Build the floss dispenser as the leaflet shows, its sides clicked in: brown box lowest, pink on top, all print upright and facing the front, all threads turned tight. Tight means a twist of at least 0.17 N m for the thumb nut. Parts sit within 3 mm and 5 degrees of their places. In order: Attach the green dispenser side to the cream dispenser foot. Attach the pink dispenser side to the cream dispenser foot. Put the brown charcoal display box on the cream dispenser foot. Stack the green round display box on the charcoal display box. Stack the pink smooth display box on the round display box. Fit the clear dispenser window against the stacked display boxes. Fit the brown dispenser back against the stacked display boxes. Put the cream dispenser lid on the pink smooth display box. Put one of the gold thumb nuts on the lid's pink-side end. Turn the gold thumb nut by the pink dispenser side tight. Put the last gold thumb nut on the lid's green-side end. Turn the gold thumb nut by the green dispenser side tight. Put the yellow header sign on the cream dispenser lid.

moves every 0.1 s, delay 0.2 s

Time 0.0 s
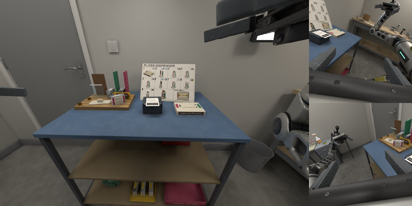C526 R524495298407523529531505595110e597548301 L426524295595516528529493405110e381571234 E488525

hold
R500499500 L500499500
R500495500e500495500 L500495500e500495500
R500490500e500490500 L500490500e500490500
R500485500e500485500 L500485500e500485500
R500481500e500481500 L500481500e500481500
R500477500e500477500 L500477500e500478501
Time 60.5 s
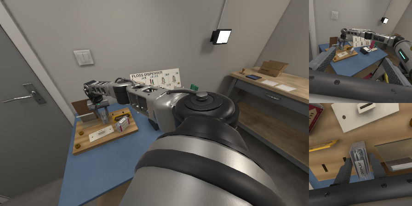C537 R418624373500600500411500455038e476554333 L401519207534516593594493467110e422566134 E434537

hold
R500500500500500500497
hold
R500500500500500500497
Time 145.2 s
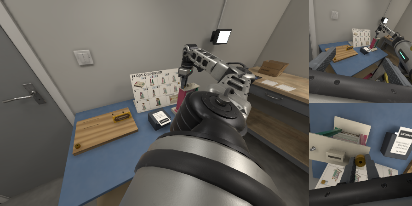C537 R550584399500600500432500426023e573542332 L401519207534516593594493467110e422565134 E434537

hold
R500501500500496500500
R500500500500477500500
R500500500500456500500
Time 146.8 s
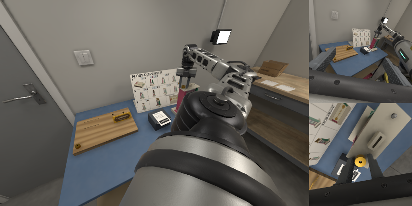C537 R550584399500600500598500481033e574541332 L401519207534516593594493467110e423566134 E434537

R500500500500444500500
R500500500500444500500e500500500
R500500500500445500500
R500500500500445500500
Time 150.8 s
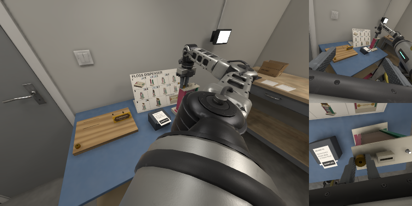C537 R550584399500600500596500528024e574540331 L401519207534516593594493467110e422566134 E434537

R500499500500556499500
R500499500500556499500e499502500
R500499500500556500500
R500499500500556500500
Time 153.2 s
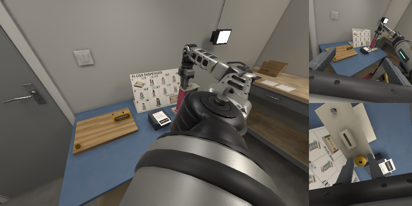C537 R550585399500600500532500405034e574541332 L401519207534516593594493467110e423566134 E434537

R500500500500445500500
R500500500500445500500
R500500500500444500500e500500500
R500499500500444500500
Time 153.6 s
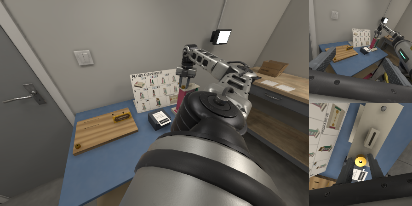C537 R550585399500600500592500460034e574541332 L401519207534516593594493467110e423566134 E434537

R500500500500445500500
R500500500500445500500e500500500
R500500500500444500500
R500500500500444500500
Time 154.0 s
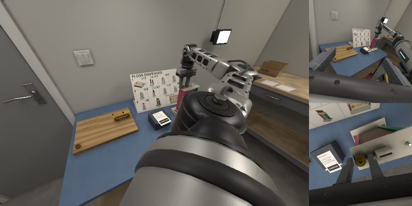C537 R550585399500600500591500541034e574540331 L401519207534516593594493467110e423566134 E434537

R500500500500445500500e500500500
R500500500500445500500
R500500500499444500500
R500500500499444500500e500498499
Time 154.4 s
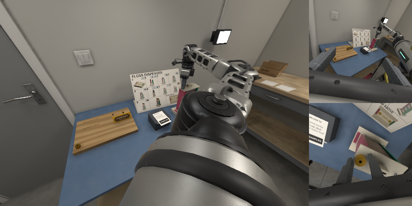C537 R550585399500600500530500595034e574540331 L401519207534516593594493467110e423566134 E434537

R500500500500445500500
R500500500500445500500e500500500
R500500500500444500500
R500500500500444500500
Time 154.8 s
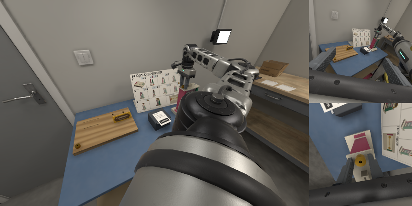C537 R550584399500600500450500587034e574539331 L401519207534516593594493467110e422565134 E434537

R500500500500445500500e500501499
R500500500500445500500
R500500500500448500500
R500500500500467500500
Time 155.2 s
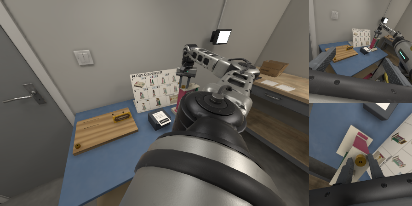C537 R550585399500600500401500511034e574539331 L401519207534516593594493467110e423566134 E434537

hold
hold
hold
R500500500500500500486
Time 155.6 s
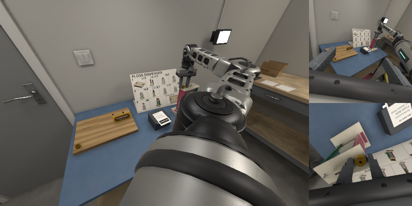C537 R550585399500600500402500482034e574538331 L401519207534516593594493467110e423566134 E434537

hold
hold
hold
R500500500500512500494e499503501
R500500500500534500500
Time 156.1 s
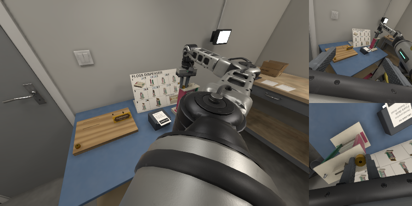C537 R550585399500600500402500482024e574538331 L401519207534516593594493467110e423566134 E434537

R500500500500550500500
R500500500500555500500e499502501
R500500500500556500500
R500500500500556500500
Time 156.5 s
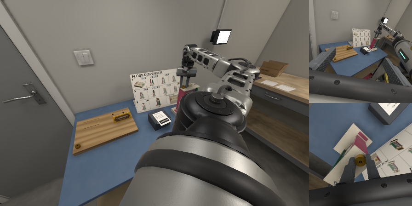C537 R550585399500600500406500535024e574538331 L401519207534516593594493467110e423566134 E434537

R500500500500555500500e499501501
R500500500500555500500
R500500500500556500500e500503499
R500500500500556500500
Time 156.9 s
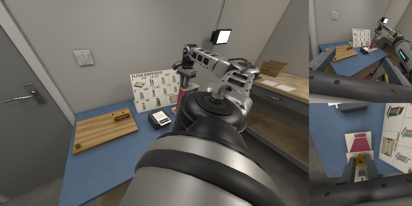C537 R550585399500600500463500593024e574539331 L401519207534516593594493467110e423566134 E434537

R500500500500556500500e499503501
R500500500500555500500
R500500500500555500500
R500499500500556500500e499502501
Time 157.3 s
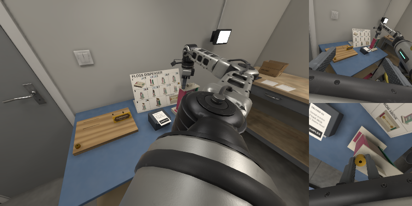C537 R550584399500600500544500590024e574540331 L401519207534516593594493467110e422566134 E434537

R500499500500556500500
R500499500500555500500
R500499500500555500500e499502501
R500499500500556500500
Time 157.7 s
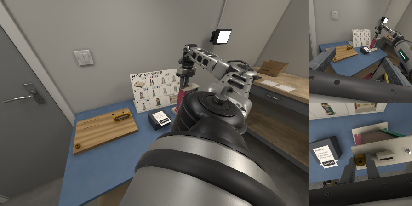C537 R550585399500600500593500538024e574540331 L401519207534516593594493467110e423566134 E434537

R500499500500556499500e499504500
R500499500500556499500
R500499500500556500500
R500499500500555499500e499502500
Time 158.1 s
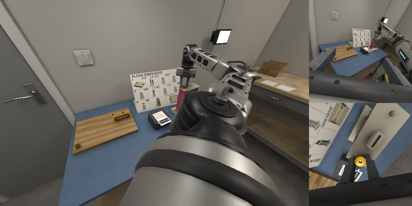C537 R550584399500600500590500457024e574541332 L401519207534516593594493467110e422566134 E434537

R500499500500555499500
R500499500500556500500
R500499500500556500500e499502501
R500499500500555500500
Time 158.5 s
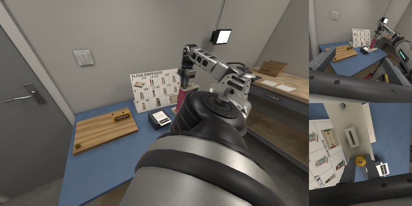C537 R550585399500600500529500404024e573542332 L401519207534516593594493467110e423566134 E434537

R500499500500555500500
R500499500500556499500e499503500
R500499500500543499510
R500499500500521500509
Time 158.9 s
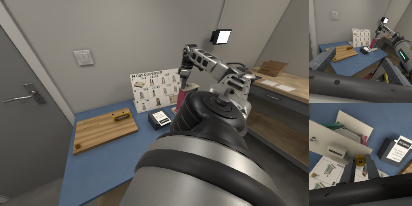C537 R550585399500600500440500420024e573543332 L401519207534516593594493467110e422566134 E434537

hold
hold
R501500500500487500500
R500500500500465500500
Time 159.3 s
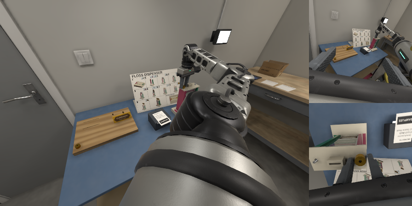C537 R550584399500600500419500441033e573543332 L401519207534516593594493467110e422565134 E434537

R500500500500450500500e500499500
R500500500500445500500
R500500500500445500500
R500500500500445500500e501500498
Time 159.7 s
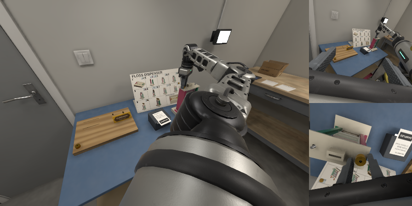C537 R550584399500600500462500408033e573542332 L401519207534516593594493467110e422565134 E434537

R500500500500444500500
R500500500500444500500
R500500500500444500500e500500500
R500500500500445500500
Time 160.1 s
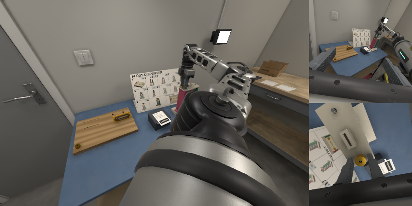C537 R550584399500600500543500410033e574541332 L401519207534516593594493467110e422565134 E434537

R500500500500445500500
R500500500500444500500e501497499
R500500500500444500500
R500500500500445500500e500500500
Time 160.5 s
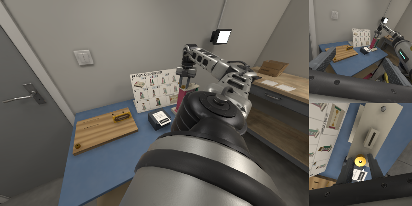C537 R550584399500600500596500471033e574540331 L401519207534516593594493467110e422565134 E434537

R500500500500445500500
R500500500500444500500
R500500500500444500500e500500500
R500500500499445500500
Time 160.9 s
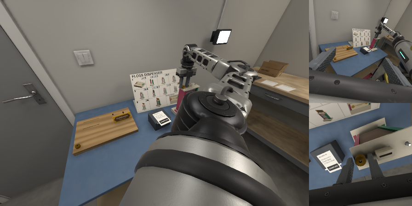C537 R550584399500600500586500551033e574539331 L401519207534516593594493467110e423566134 E434537

R500500500499445500500
R500500500500444500500e500500500
R500500500500444500500
R500500500500445500500
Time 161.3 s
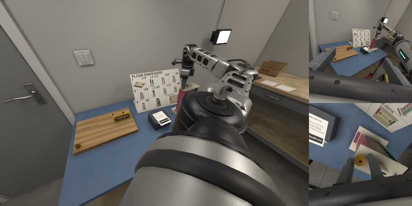C537 R550584399500600500530500595033e574539331 L401519207534516593594493467110e423566134 E434537

R500500500500445500500e500501500
R500500500500444500500
R500500500499444500500
R500500500499444500500e500498499
